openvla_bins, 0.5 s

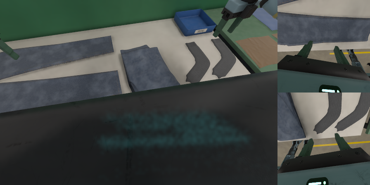R 376 -269 499, 0 47 88, 93 -32 17, 72. L -503 -138 420, 0 47 88, 100 4 -1, 72. Base. Head -10 62. Camera 1412, 0 -47 -88

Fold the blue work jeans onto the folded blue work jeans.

127 124 131 128 144 157 173 107 130 132 127 112 97 174 128 128 128 128 128
